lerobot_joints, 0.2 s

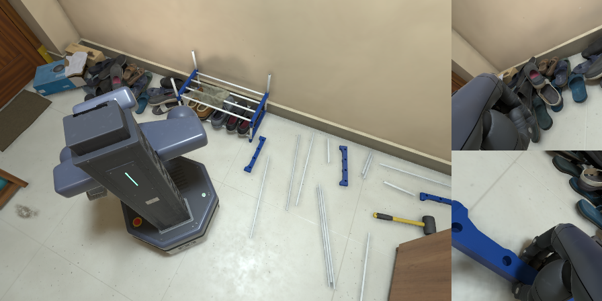R joints -28 29 45 29 20 -30 -72, 520 -47 18, 0 0 -100, 77 63 0, 22, tips 15 26 124, 21 63 125, 4 63 125, -13 63 121, -28 59 109. L joints 59 21 -58 107 30 -61 -11, 539 201 373, 33 -10 -94, -90 28 -34, 0, tips 21 -44 80, 17 -47 124, 7 -43 74, -10 -40 66, -22 -38 60. Torso joints 41. Base. Camera -572 -179 1586, 46 -14 -88, -38 -92 -5
{"right_j1.pos": -28.2, "right_j2.pos": 29.1, "right_j3.pos": 45.0, "right_j4.pos": 29.0, "right_j5.pos": 20.0, "right_j6.pos": -30.0, "right_j7.pos": -71.8, "right_grip.pos": 23, "right_thumb_x.pos": 15.3, "right_thumb_y.pos": 26.0, "right_thumb_z.pos": 124.3, "right_index_x.pos": 21.0, "right_index_y.pos": 62.8, "right_index_z.pos": 125.4, "right_middle_x.pos": 4.2, "right_middle_y.pos": 63.0, "right_middle_z.pos": 125.4, "right_ring_x.pos": -12.6, "right_ring_y.pos": 63.2, "right_ring_z.pos": 121.5, "right_little_x.pos": -27.9, "right_little_y.pos": 59.2, "right_little_z.pos": 109.0, "left_j1.pos": 58.8, "left_j2.pos": 21.0, "left_j3.pos": -57.8, "left_j4.pos": 106.9, "left_j5.pos": 29.9, "left_j6.pos": -60.6, "left_j7.pos": -11.0, "left_grip.pos": 0, "left_thumb_x.pos": 21.1, "left_thumb_y.pos": -43.8, "left_thumb_z.pos": 80.3, "left_index_x.pos": 17.4, "left_index_y.pos": -47.5, "left_index_z.pos": 124.1, "left_middle_x.pos": 6.6, "left_middle_y.pos": -43.3, "left_middle_z.pos": 74.3, "left_ring_x.pos": -10.2, "left_ring_y.pos": -40.1, "left_ring_z.pos": 66.4, "left_little_x.pos": -22.5, "left_little_y.pos": -38.5, "left_little_z.pos": 60.0, "t1.pos": 40.7, "forward.pos": 0.0, "left.pos": 0.0, "turn_left.pos": 0.0}

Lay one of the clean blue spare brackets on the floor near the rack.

{"right_j1.pos": -28.2, "right_j2.pos": 29.1, "right_j3.pos": 45.0, "right_j4.pos": 28.9, "right_j5.pos": 20.0, "right_j6.pos": -30.0, "right_j7.pos": -71.7, "right_grip.pos": 7, "right_thumb_x.pos": 16.7, "right_thumb_y.pos": 45.7, "right_thumb_z.pos": 118.5, "right_index_x.pos": 20.3, "right_index_y.pos": 49.8, "right_index_z.pos": 121.4, "right_middle_x.pos": 4.4, "right_middle_y.pos": 55.5, "right_middle_z.pos": 122.5, "right_ring_x.pos": -12.5, "right_ring_y.pos": 60.6, "right_ring_z.pos": 120.5, "right_little_x.pos": -27.9, "right_little_y.pos": 58.4, "right_little_z.pos": 109.0, "left_j1.pos": 58.8, "left_j2.pos": 21.0, "left_j3.pos": -57.8, "left_j4.pos": 106.9, "left_j5.pos": 29.9, "left_j6.pos": -60.6, "left_j7.pos": -11.0, "left_grip.pos": 0, "left_thumb_x.pos": 21.9, "left_thumb_y.pos": -44.0, "left_thumb_z.pos": 80.5, "left_index_x.pos": 16.8, "left_index_y.pos": -47.0, "left_index_z.pos": 124.6, "left_middle_x.pos": 6.6, "left_middle_y.pos": -43.0, "left_middle_z.pos": 74.5, "left_ring_x.pos": -10.2, "left_ring_y.pos": -40.1, "left_ring_z.pos": 66.3, "left_little_x.pos": -22.7, "left_little_y.pos": -38.6, "left_little_z.pos": 60.7, "t1.pos": 40.7, "forward.pos": -0.2, "left.pos": 0.0, "turn_left.pos": 0.0}
